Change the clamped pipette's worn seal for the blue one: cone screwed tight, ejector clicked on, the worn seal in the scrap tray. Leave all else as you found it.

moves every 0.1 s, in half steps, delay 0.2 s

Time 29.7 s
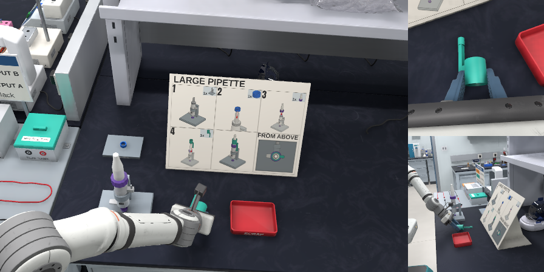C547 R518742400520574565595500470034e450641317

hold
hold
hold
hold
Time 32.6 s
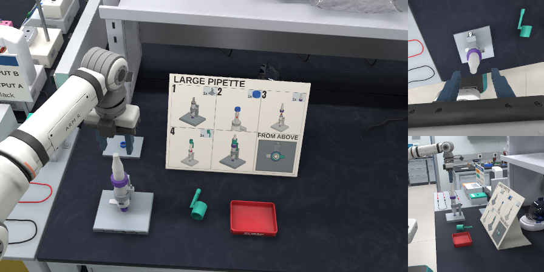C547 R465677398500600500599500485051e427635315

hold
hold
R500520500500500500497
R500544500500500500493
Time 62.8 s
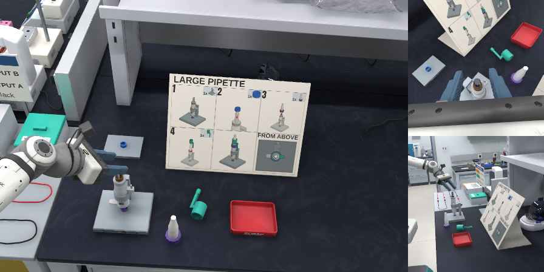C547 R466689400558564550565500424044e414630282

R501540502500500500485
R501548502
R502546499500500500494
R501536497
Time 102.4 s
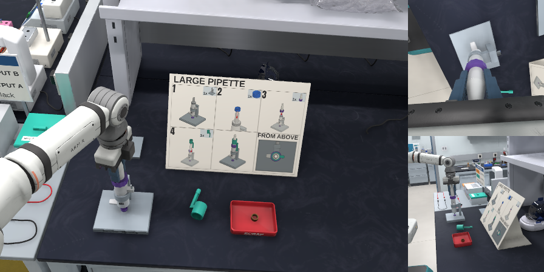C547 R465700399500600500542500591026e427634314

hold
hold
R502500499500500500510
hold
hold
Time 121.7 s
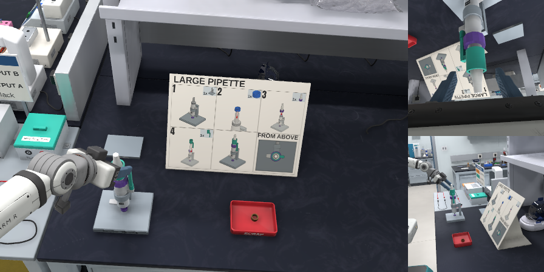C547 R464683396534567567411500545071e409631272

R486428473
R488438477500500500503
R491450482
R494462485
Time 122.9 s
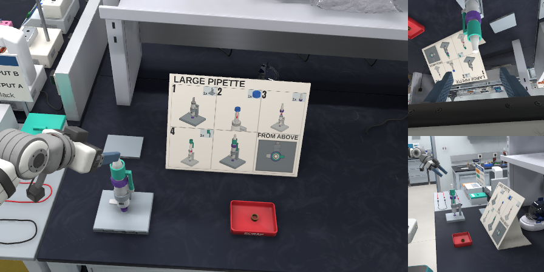C547 R460663388534567567411500545079e405633264

hold
hold
hold
hold
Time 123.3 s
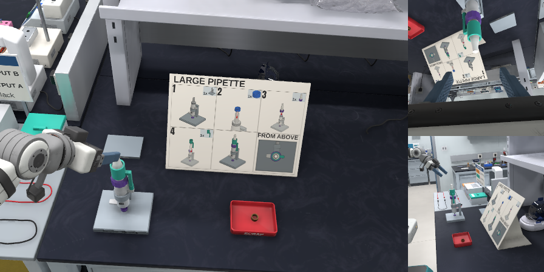C547 R460663388534567567411500545079e405633264

done
